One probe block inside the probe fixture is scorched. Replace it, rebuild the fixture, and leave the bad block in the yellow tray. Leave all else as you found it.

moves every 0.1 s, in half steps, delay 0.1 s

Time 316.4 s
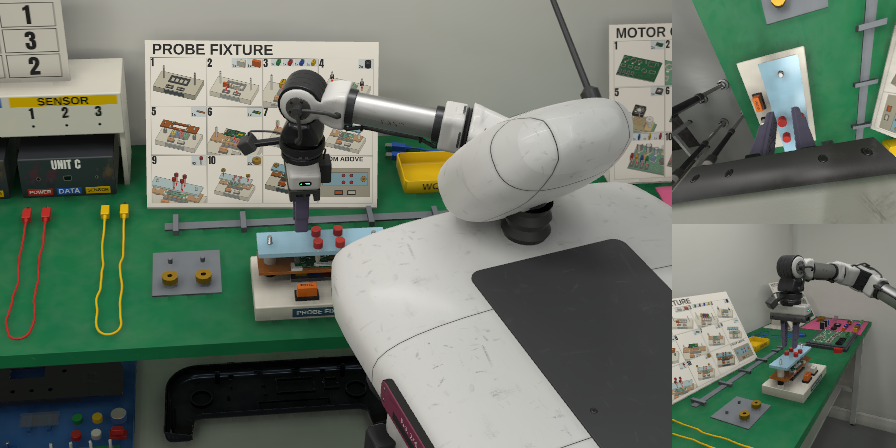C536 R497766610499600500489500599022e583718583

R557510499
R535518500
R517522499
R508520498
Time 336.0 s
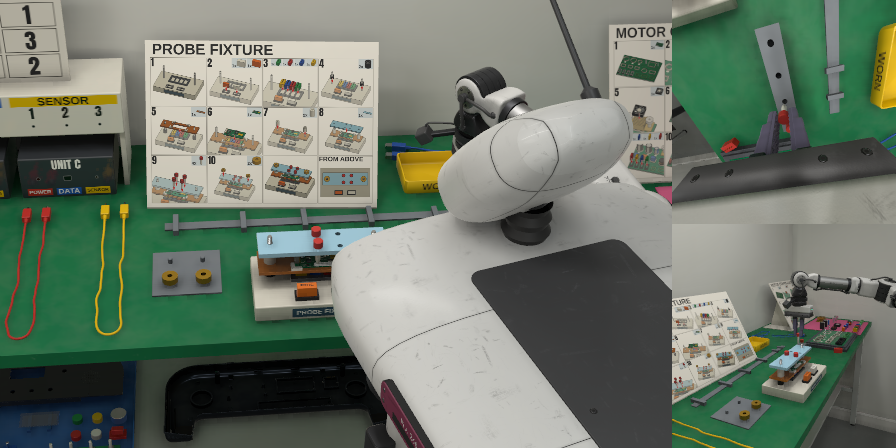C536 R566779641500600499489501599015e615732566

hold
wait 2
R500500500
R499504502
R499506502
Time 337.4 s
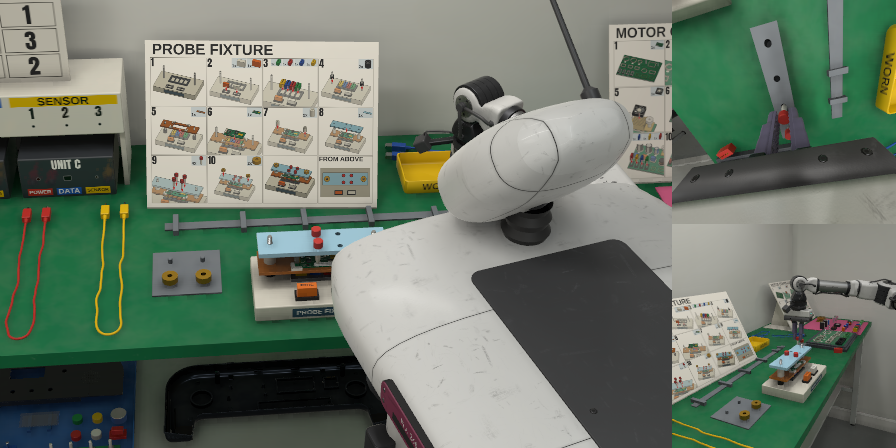C536 R566783641500600499489501599015e616734566

R501510498
R500510500
R500510500
R500510500
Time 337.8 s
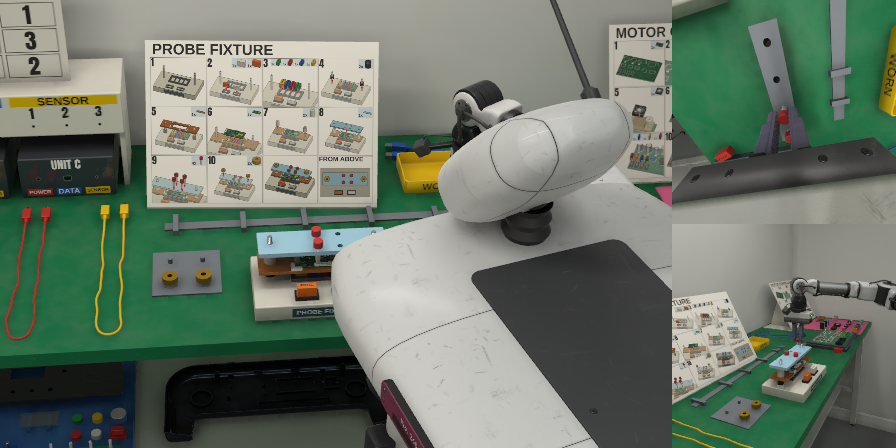C536 R566785641500600499489501599015e616735566

R500510500
R500508500
R498508499
R500508500
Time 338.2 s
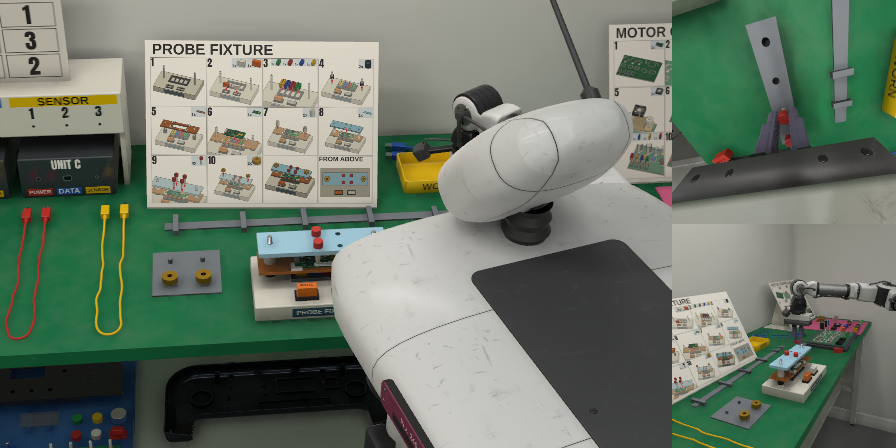C536 R566787641500600499489501599015e616736566

R500510500
hold
hold
R501504498500500500515
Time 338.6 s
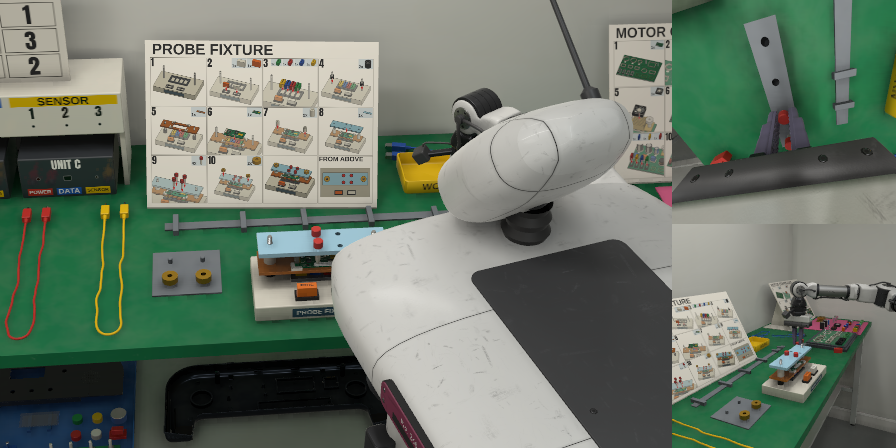C536 R566789641500600500489500599015e616736567

R501504498500500500507
hold
hold
hold
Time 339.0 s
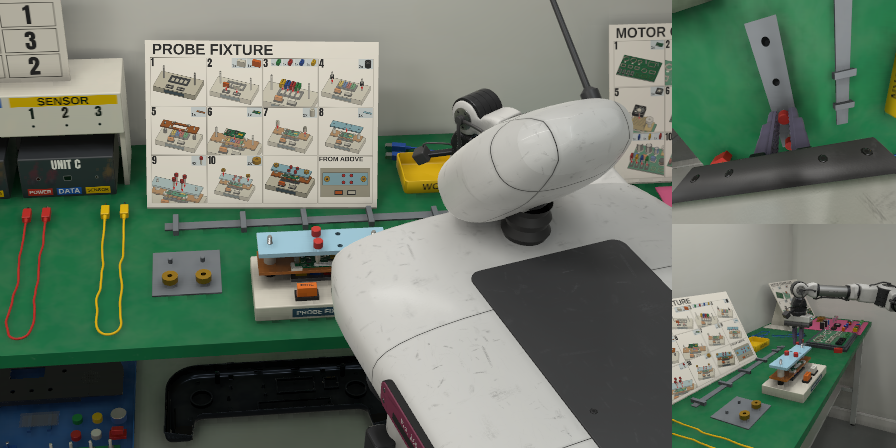C536 R566789641500600500489500599022e616736566

R500500500
hold
hold
hold
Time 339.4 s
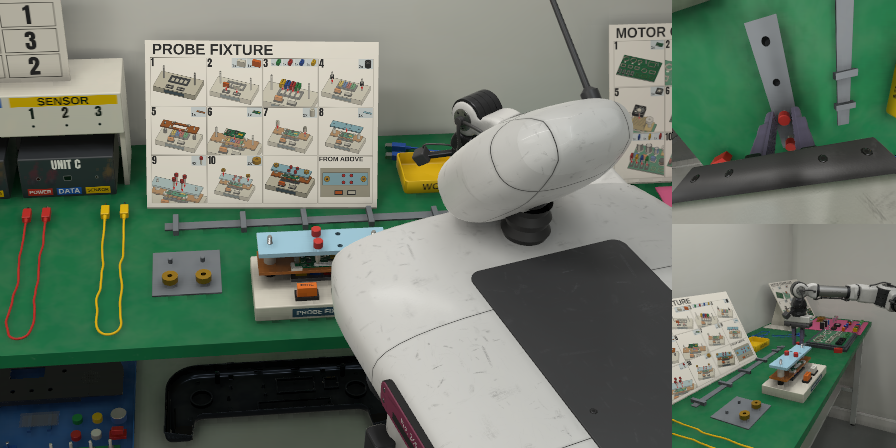C536 R566789641500600500489500599022e616737566

R500498500
R500492500
R500486500
R500478500
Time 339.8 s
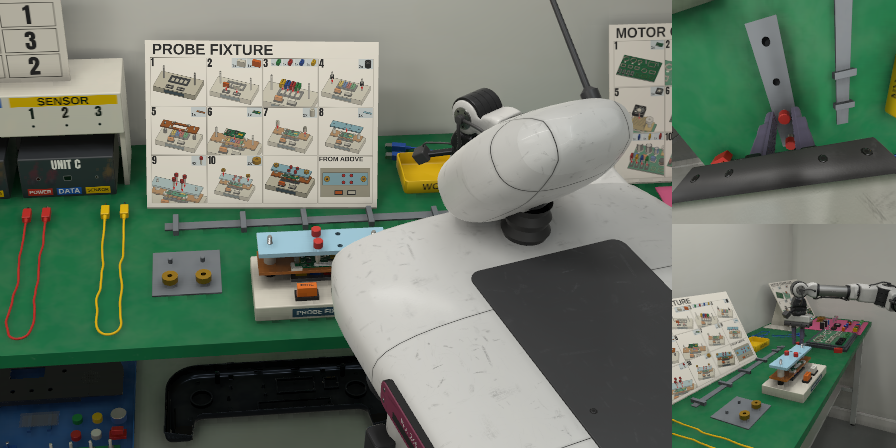C536 R566788641500600500489500599022e616736566

R497470501
R497456501
R495444497
R485434491
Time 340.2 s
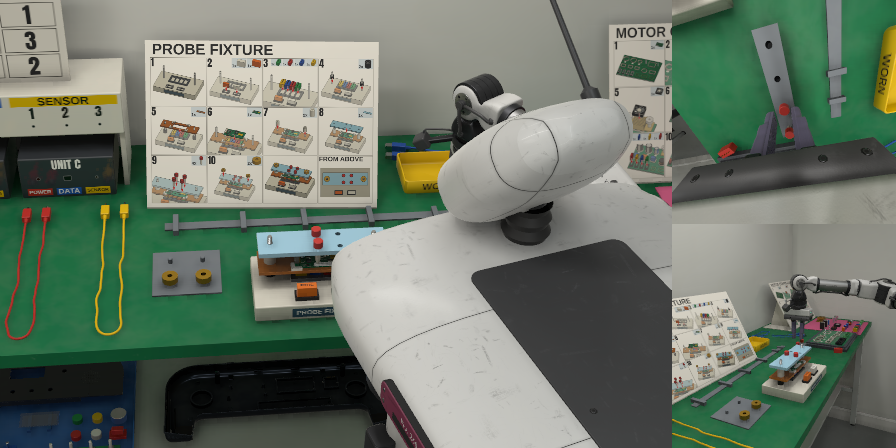C536 R566780641500600500489500599022e615733566

R467430485
R447444475
R430464465
R424482459
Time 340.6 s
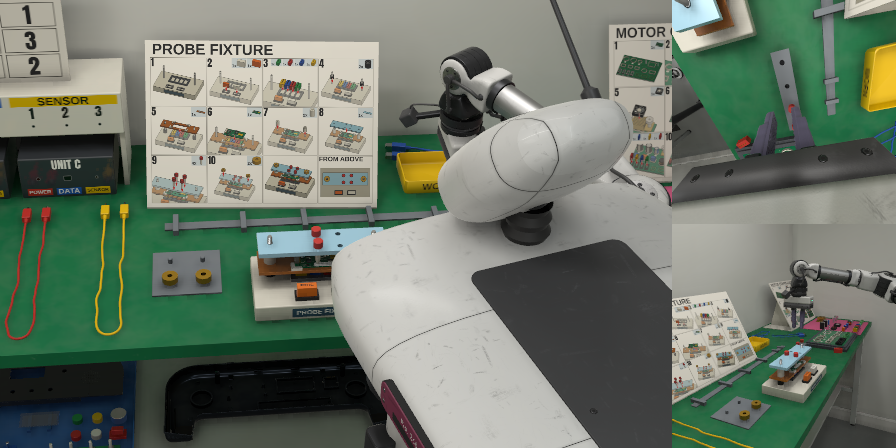C536 R557767637500600500489500599022e613726567

R421492457
R418498457
R418498457
R417500459
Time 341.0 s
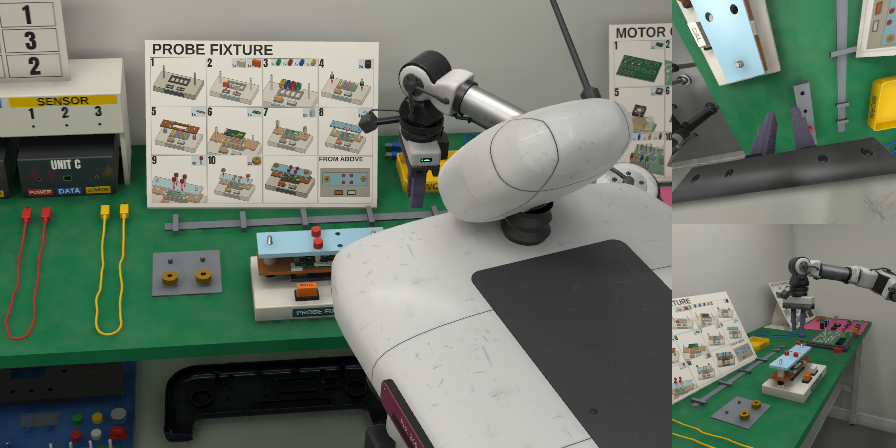C536 R540766628500600500489500599022e609722569

R416500461
R416498461
R417496459
R418498457
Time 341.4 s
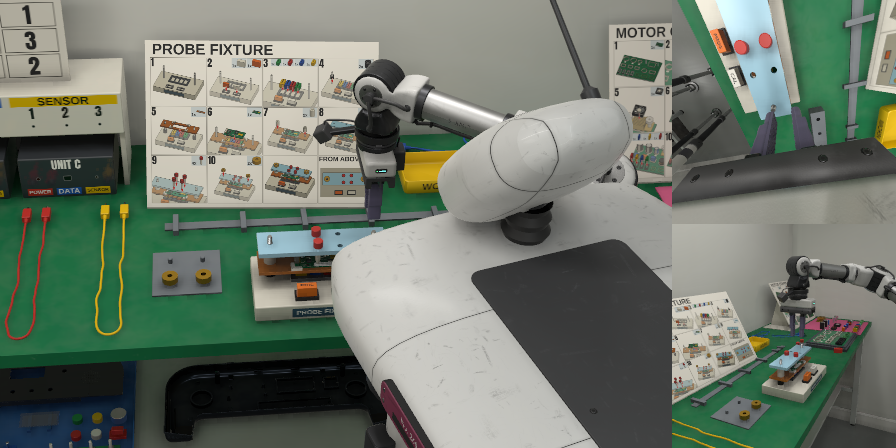C536 R522765619500600500489500599022e601720574

R423500458
R432504466
R444508473
R464516483
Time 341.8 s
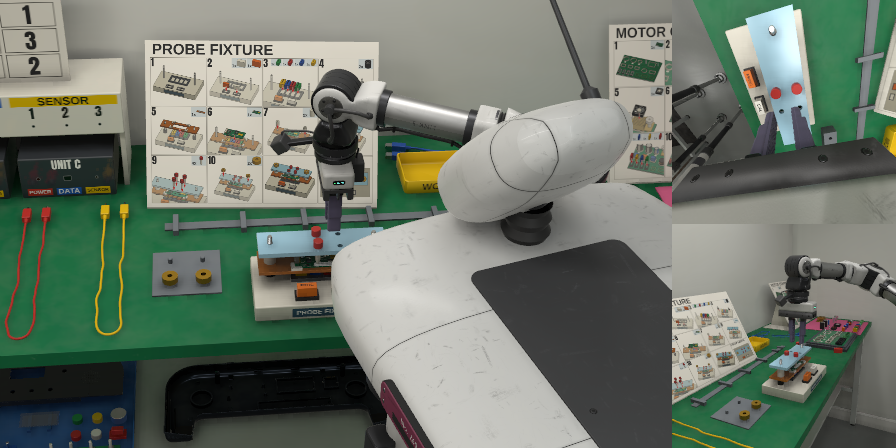C536 R507766611500600500489500599022e592717579

R480522490
R492522498
R497518498
hold
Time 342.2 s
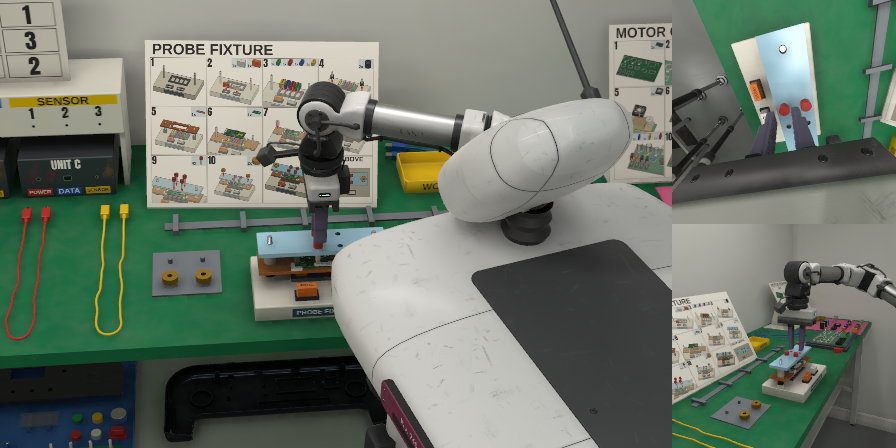C536 R503770609500600500489500599022e589718581

hold
hold
R499504502
R499508502
R499512502
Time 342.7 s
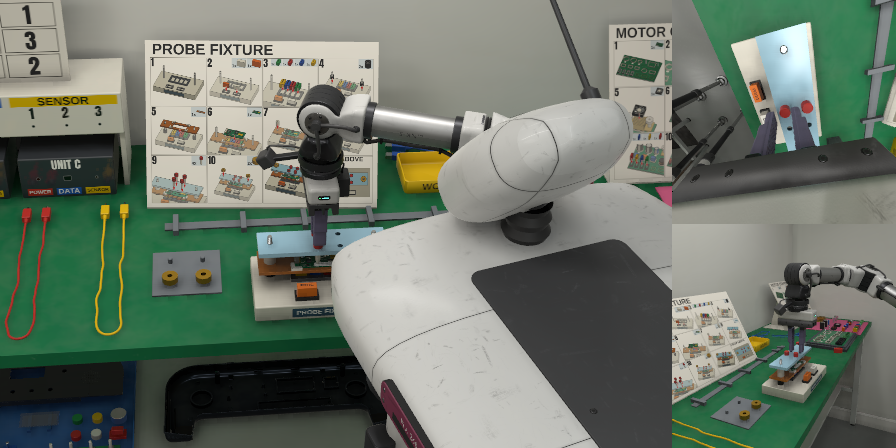C536 R503771609500600500489500599022e589718581

R499516502
R499514502
R500510500
R500506500
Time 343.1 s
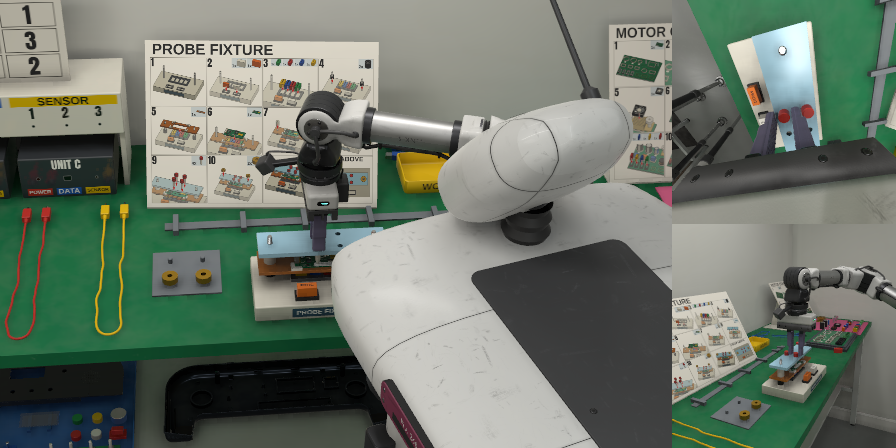C536 R502774609500600500489500599022e589720582

hold
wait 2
R500500500500500500496
hold
hold
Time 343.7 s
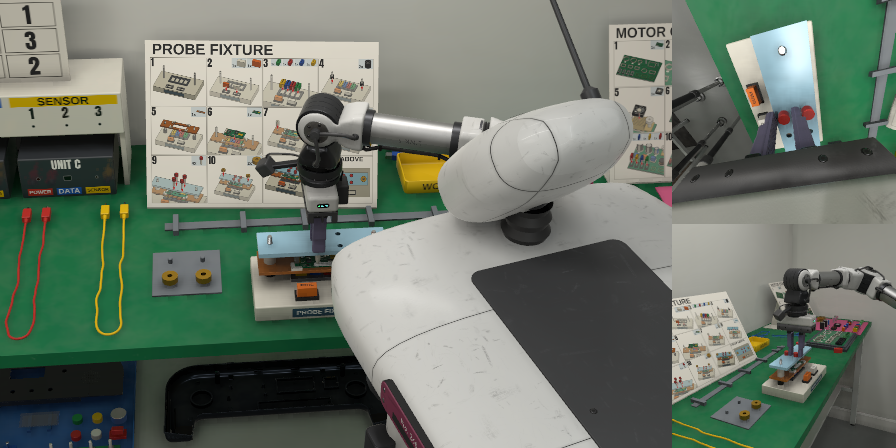C536 R502774609500600500489500599022e589720582

R500500500500500500496
hold
R500500500500500500496
hold
R500500500500500500496
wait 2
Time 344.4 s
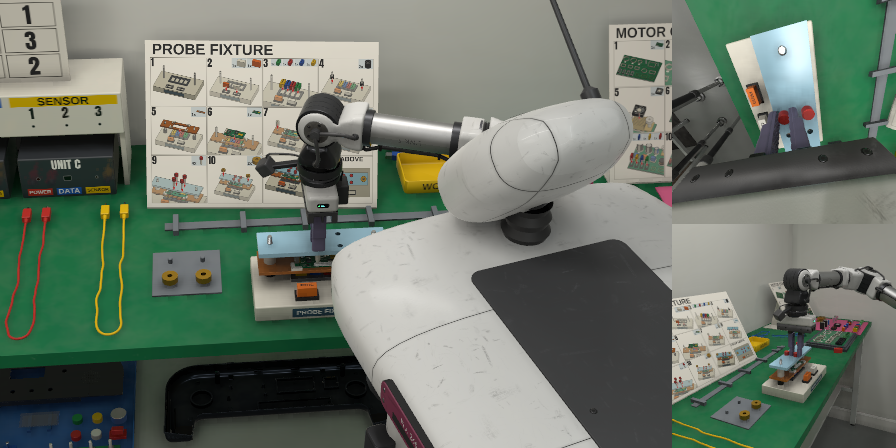C536 R502775609500600500489500599015e589720582

R500492500
R500486500
R502478501
R502474501
R500470500
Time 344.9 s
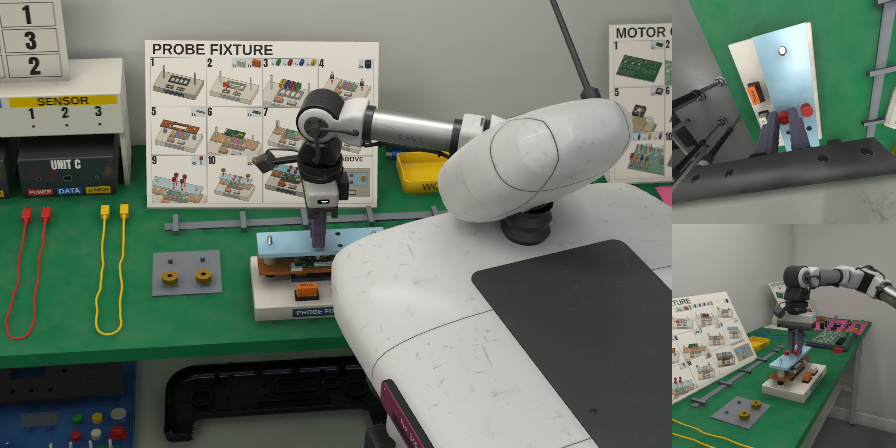C536 R502772609500600500489500599015e588719582

R500470500
R500466500
R504462500
R515456507
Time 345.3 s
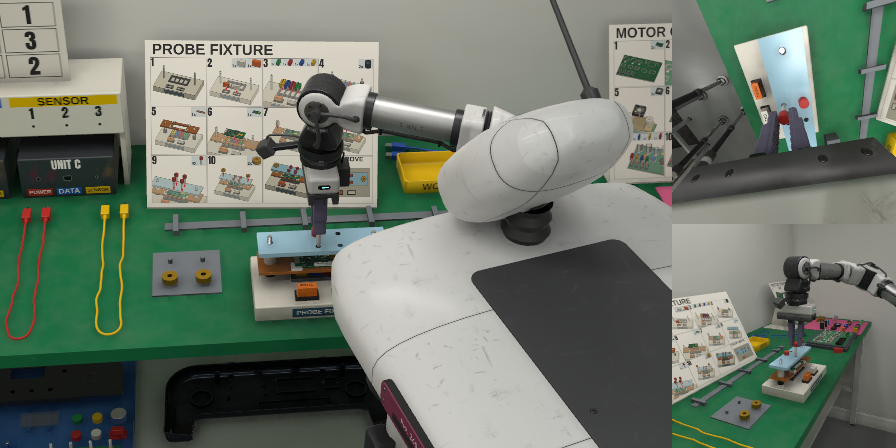C536 R503765609500600500489500599015e588716581

R527456517
R548468532
R566484542
R574496547
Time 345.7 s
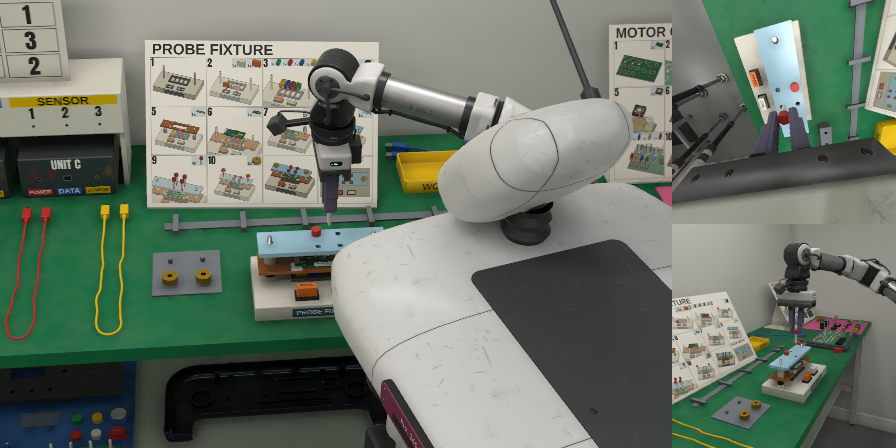C536 R509756613500600500489500599015e591714578

R577500547
R578500545
R578500545
R576500544
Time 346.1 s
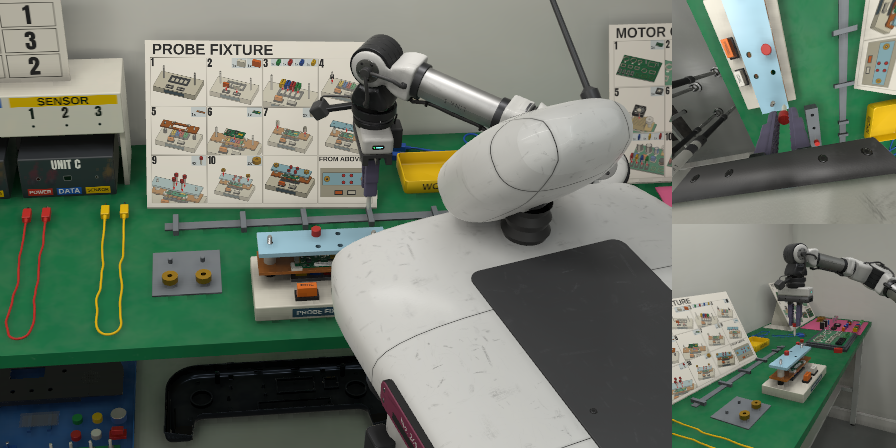C536 R525756623499600499489501599015e599717574

R576502541
R576504541
R576510541
R569526540
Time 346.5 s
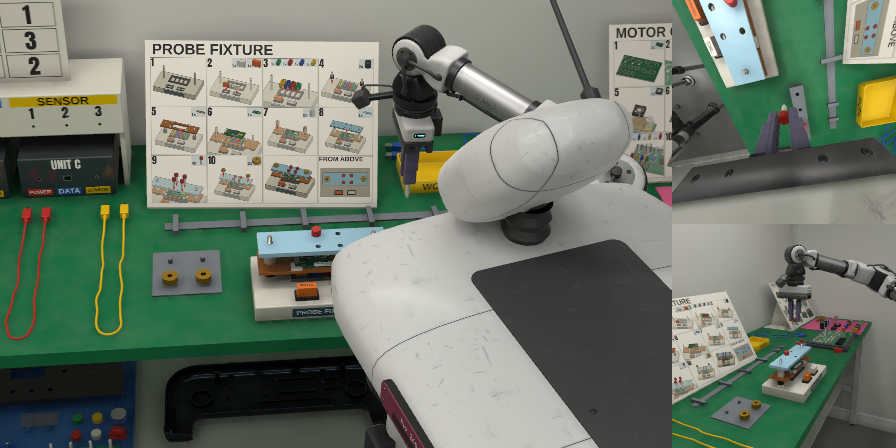C536 R541756632500600499489500599015e604720571

R561542535
R539560524
R520570512
R509564505
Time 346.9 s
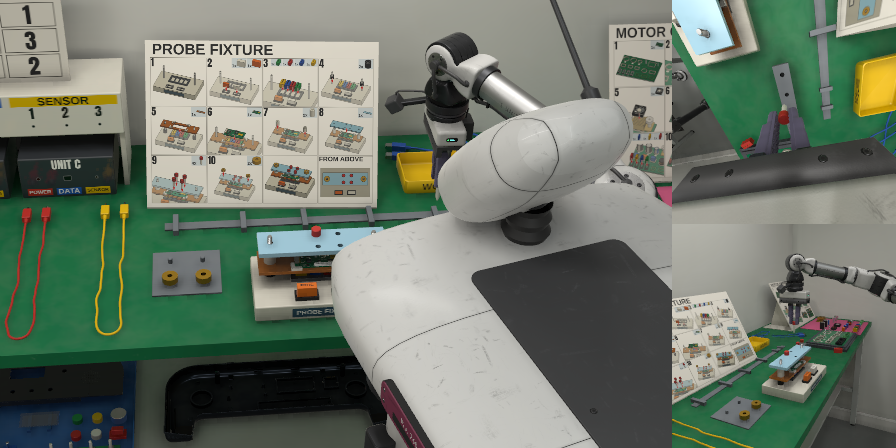C536 R554765639500600499489501599015e609725570

R503552502
R500538500
R500530500
R500522500
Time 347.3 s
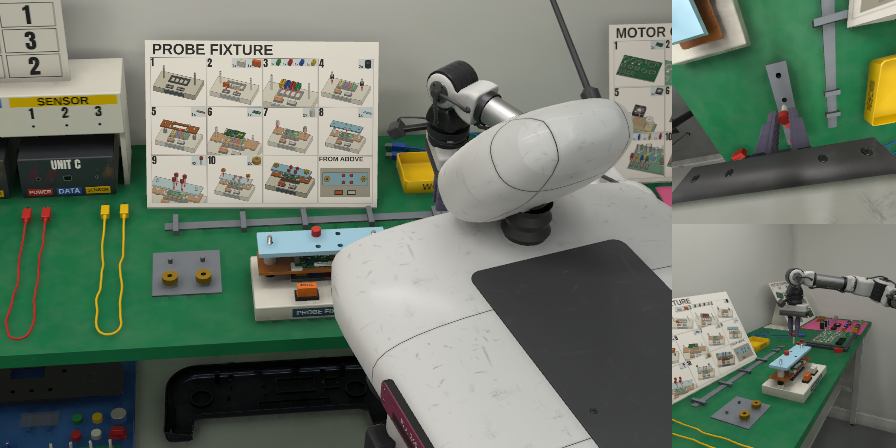C536 R555776640500600499489500599015e611731570

R500514500
R500506500
R500502500
hold
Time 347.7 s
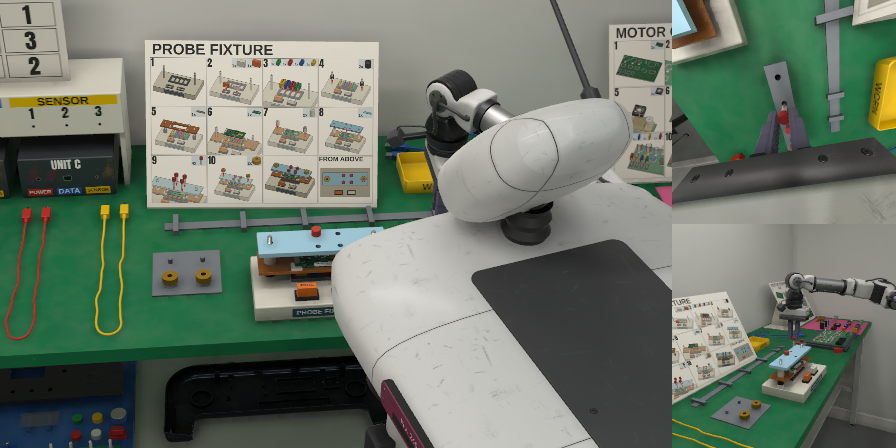C536 R555780640500600500489500599015e611733570

hold
R500502500
hold
R502504501
R502506501
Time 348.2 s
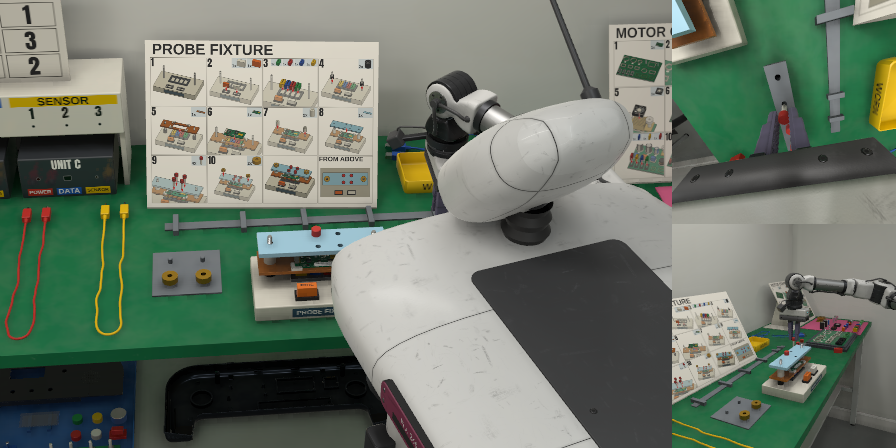C536 R555780640500600500489500599015e611733570

R500508500
R500508500
R500508500
R501510498
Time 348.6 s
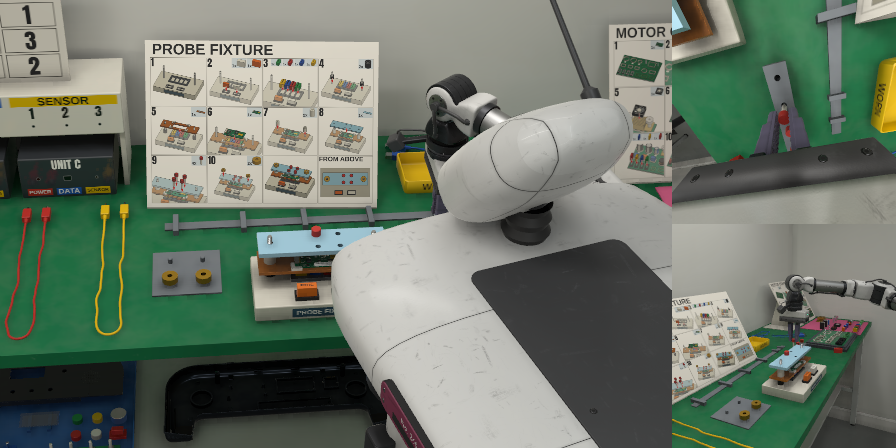C536 R555782640500600500489500599015e612733570

R501510498
R500510500
R500510500
R499510502
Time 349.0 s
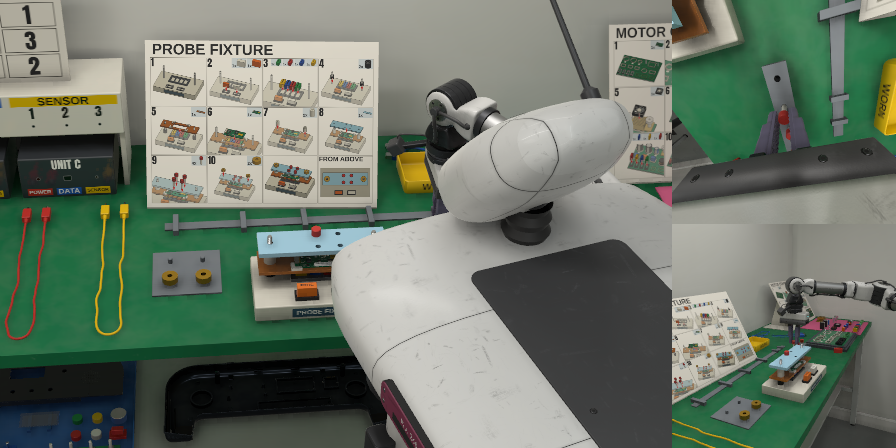C536 R555784640500600500489500599015e612734570

R499510502
R500510500
R501510498
R500510500
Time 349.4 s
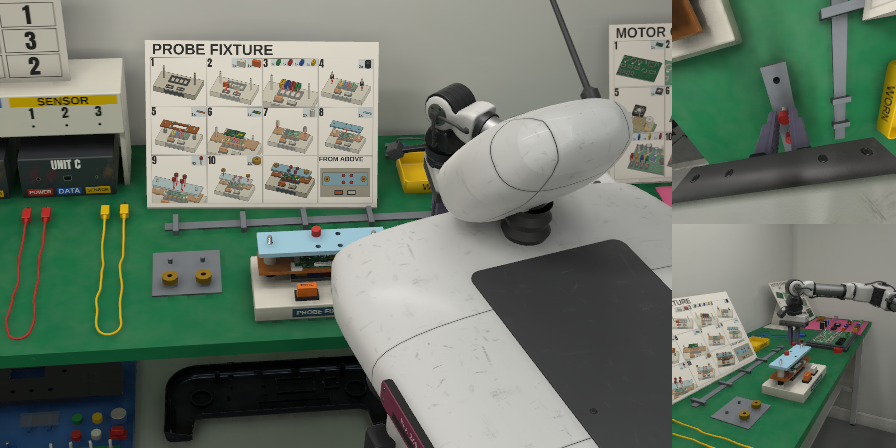C536 R555786640500600500489500599015e612736571

R500510500
R500510500
R500508500
R500508500
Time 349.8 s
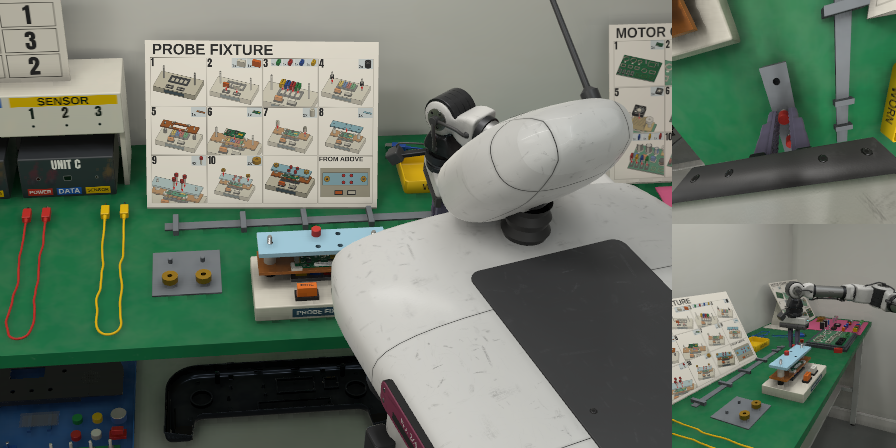C536 R555788640500600500489500599015e612737571

R498508499
R500500500
hold
hold
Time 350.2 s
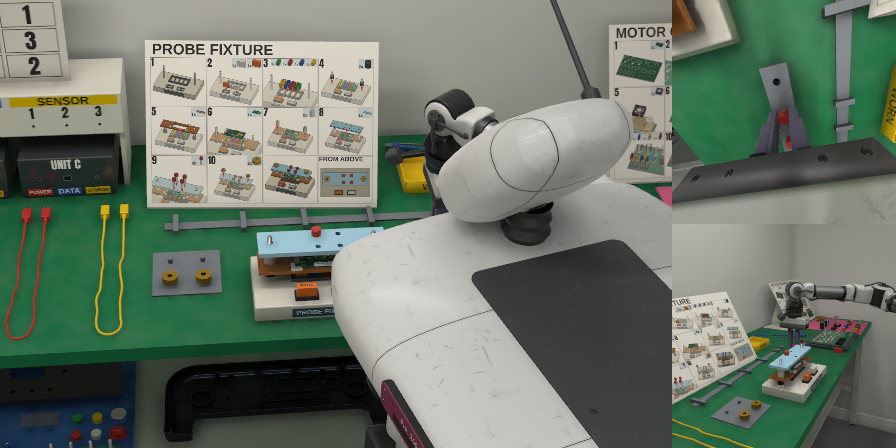C536 R555788640500600500489500599015e612737571

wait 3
R500500500500500500514
R500500500500500500507
hold
hold
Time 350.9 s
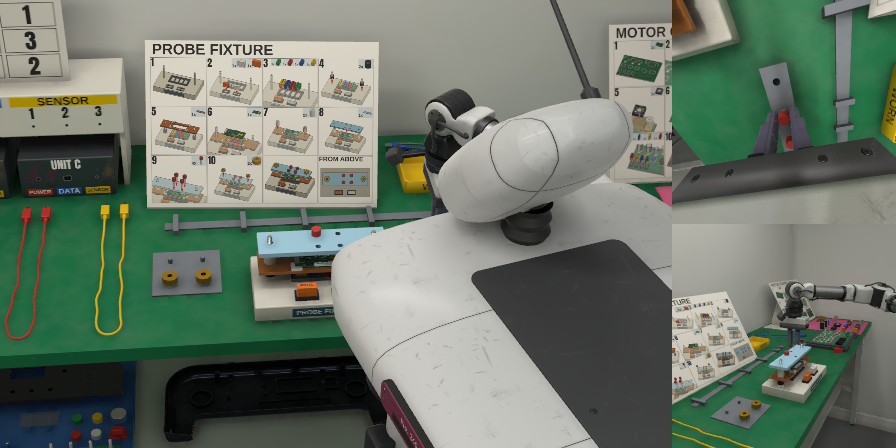C536 R555788640500600500489500599025e612737571

R500500500500500500496
hold
hold
R500500500500500500497
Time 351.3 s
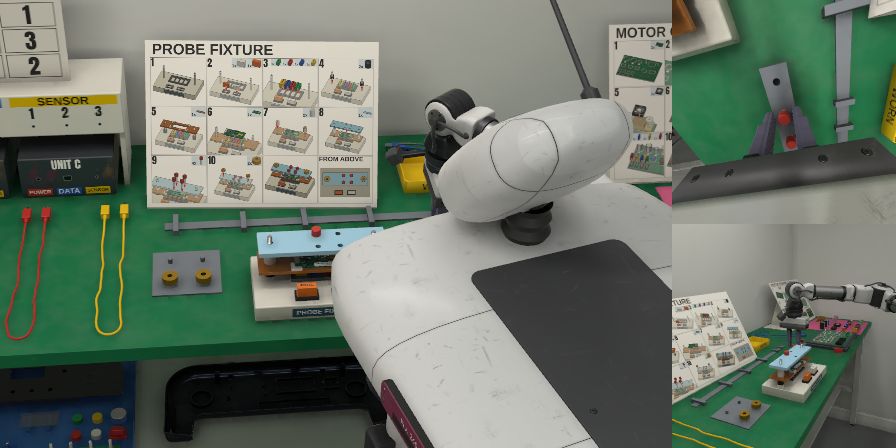C536 R555788640500600500489500599025e612737571

hold
hold
hold
hold
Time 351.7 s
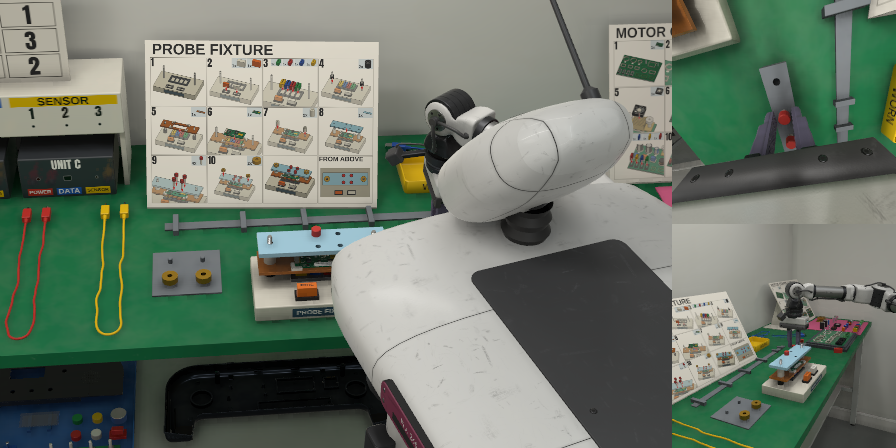C536 R555788640500600500489500599022e612737571

hold
R500494500
R503488499
R500478500
R500470500
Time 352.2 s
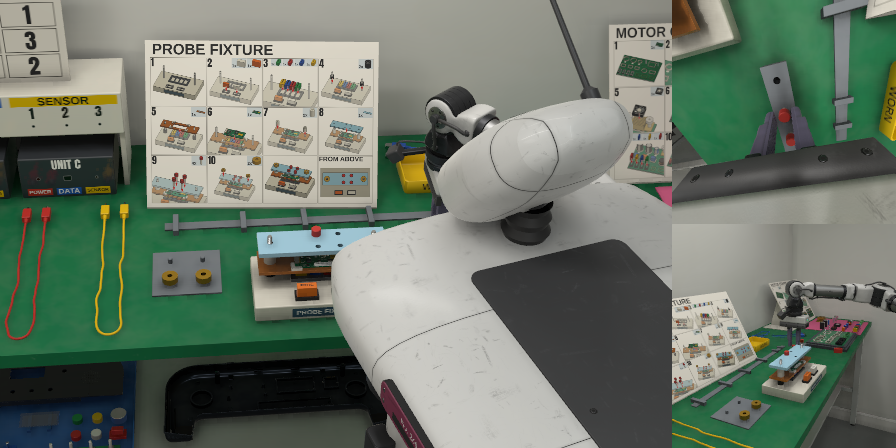C536 R555787640500600500489500599022e612736570

R497458501
R494448499
R483436494
R468434487
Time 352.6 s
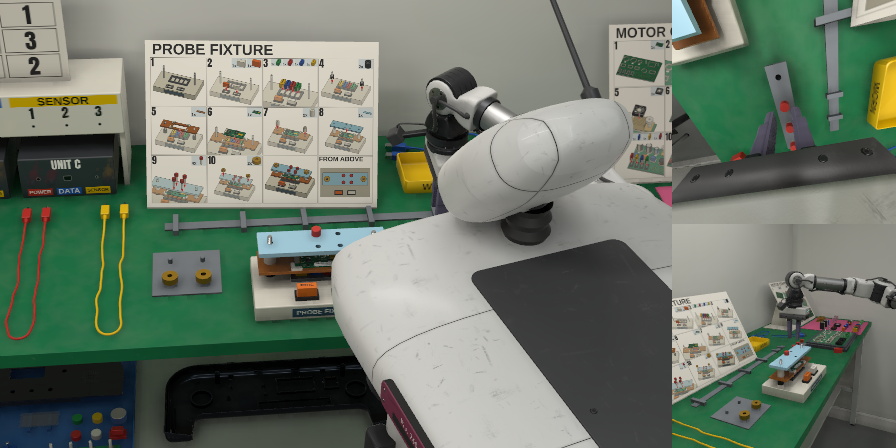C536 R554777640500600500489500599022e611732570

R448446478
R431464472
R422480467
R421492464
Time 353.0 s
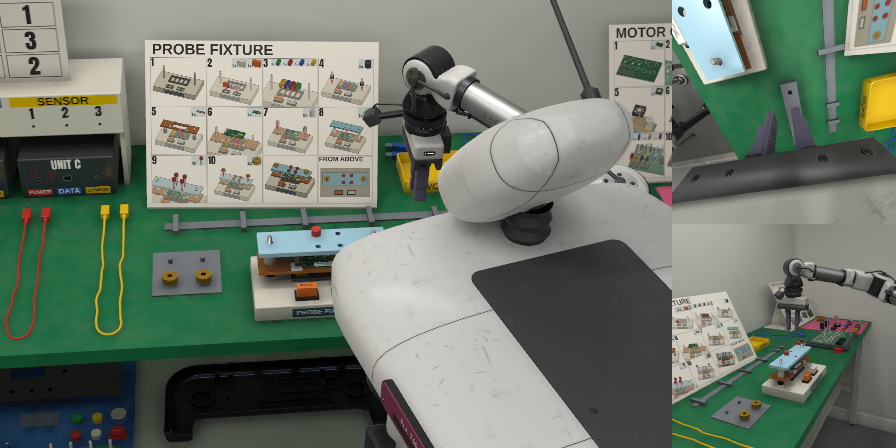C536 R542766635500600500489500599022e606725572

R419496464
R416496465
R416498465
R419500464
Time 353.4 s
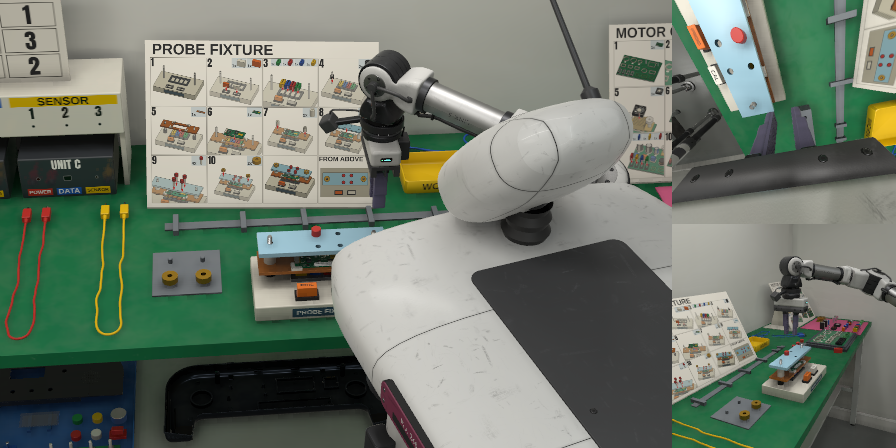C536 R524766627500600500489500599022e599723577

R422500467
R425500469
R435504472
R446508477
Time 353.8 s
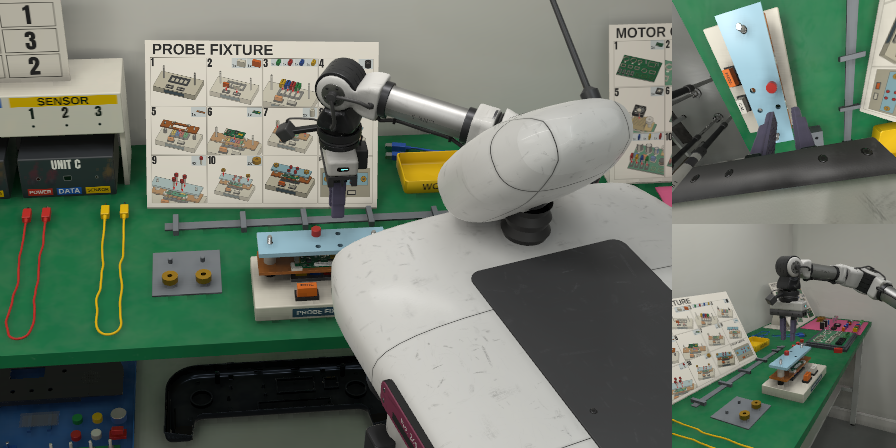C536 R508766620500600500489500599022e590720581

R466516486
R483522494
R492522498
R498516499
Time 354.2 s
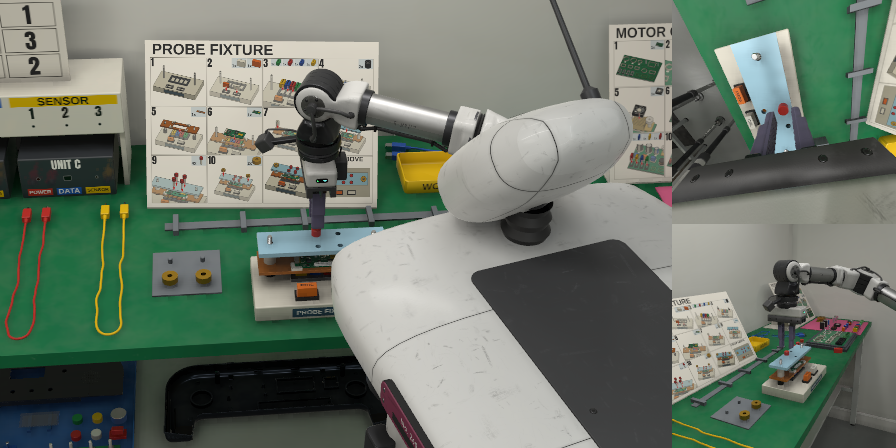C536 R502769617500600499489501599022e585721584

hold
hold
R500500500
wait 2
R500504500
R500508500
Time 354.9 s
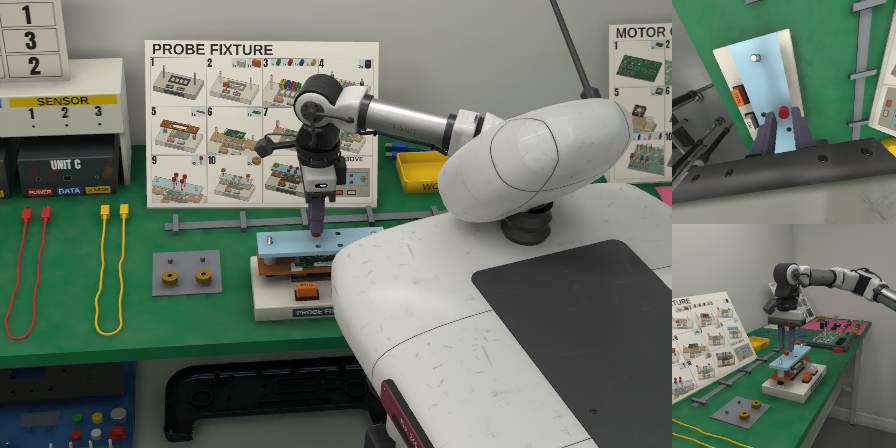C536 R502771617500600500489500599022e585722584

R500512500
R501514498
R501514498
R501510498
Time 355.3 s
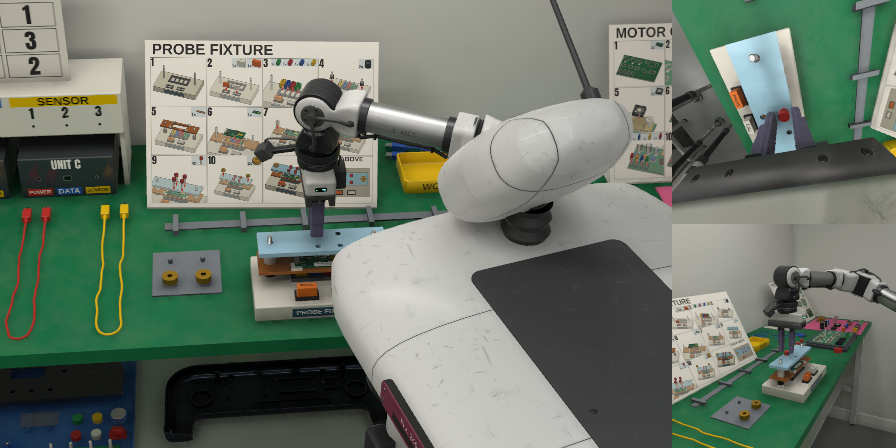C536 R502773617500600500489500599022e586723585

R500506500
R500502500
hold
hold
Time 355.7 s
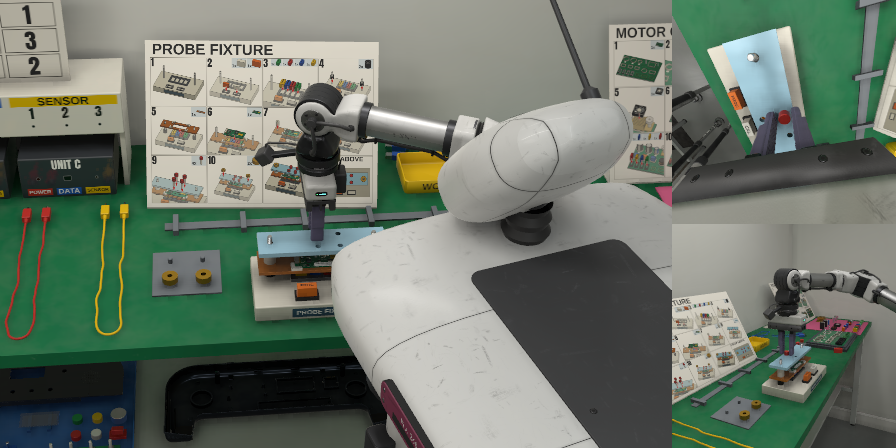C536 R502775617500600500489500599022e586723585

R500500500500500500496
hold
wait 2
R500500500500500500496
hold
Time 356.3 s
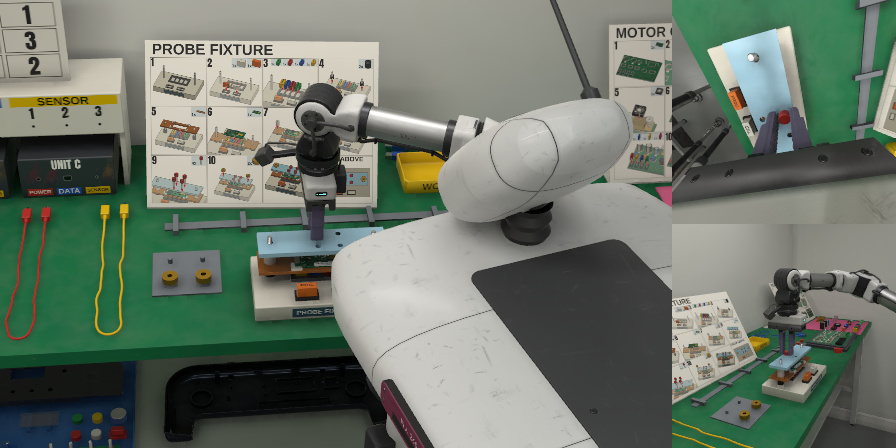C536 R502775617500600500489500599015e586723585

R500500500500500500496
hold
R500500500500500500496
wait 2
R500494500
R498486499
R499476497
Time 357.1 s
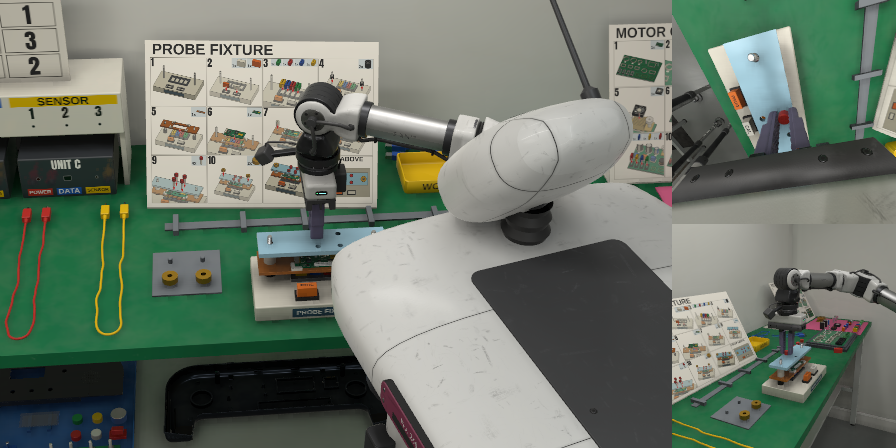C536 R502774617500600500489500599015e586723585

R501472498
R500470500
R500470500
R500468500
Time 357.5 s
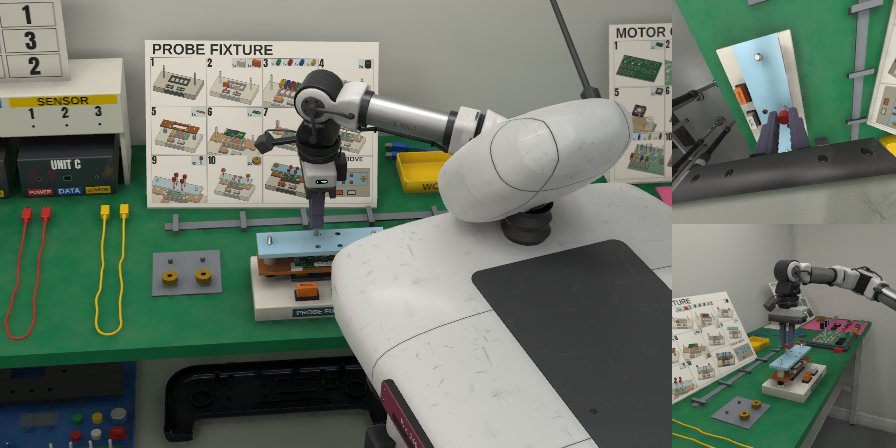C536 R502768617500600500489500599015e585721584

R503466502
R510458506
R523454512
R543466522
